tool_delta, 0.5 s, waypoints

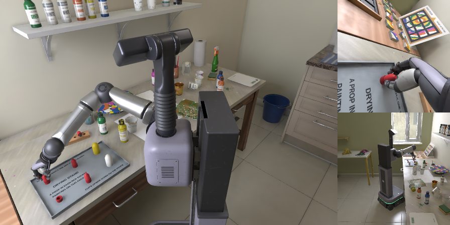R -559 744 626, 0 100 0, -100 0 9, 15, tips 12 24 104, 20 50 105, 5 53 105, -8 36 47. Base. Camera 784, -1 55 83, 100 2 0

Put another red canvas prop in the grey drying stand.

R500500518500500500486t501515496i499493498m500494498r500500500 B500500500
